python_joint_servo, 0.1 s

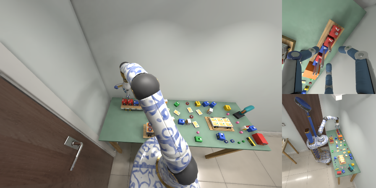R joints -43 40 -18 78 12 62 24, 532 283 212, 3 0 -100, 100 -1 3, 59, tips 0 -37 146, 33 18 146, -33 18 146. Torso joints 577. Base. Camera 18 156 798, 66 4 -75, 6 -100 0
arm.servo_j([-0.745, 0.691, -0.311, 1.369, 0.203, 1.085, 0.424])
arm.gripper.move(0.059)
arm.move_thumb(0.000, -0.037, 0.146)
arm.move_index(0.033, 0.018, 0.146)
arm.move_middle(-0.033, 0.018, 0.146)
torso.move(0.577)
base.move(0.000, 0.000, 0.000)

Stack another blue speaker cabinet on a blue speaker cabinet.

arm.servo_j([-0.738, 0.610, -0.349, 1.433, 0.199, 1.108, 0.488])
arm.gripper.move(0.061)
arm.move_thumb(0.000, -0.038, 0.146)
arm.move_index(0.034, 0.019, 0.146)
arm.move_middle(-0.034, 0.019, 0.146)
